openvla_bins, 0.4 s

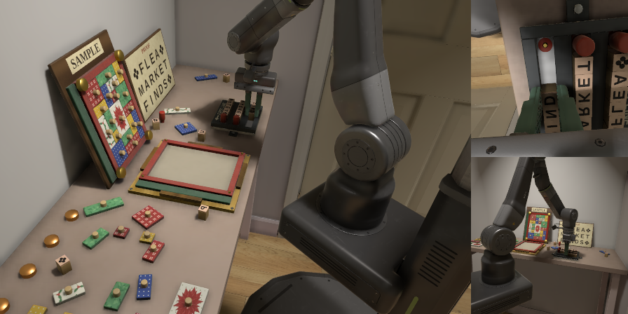R 48 -132 1114, -7 81 58, -98 -17 12, 16. Camera 575, 7 -81 -58

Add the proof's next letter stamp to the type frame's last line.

128 126 126 128 128 128 63
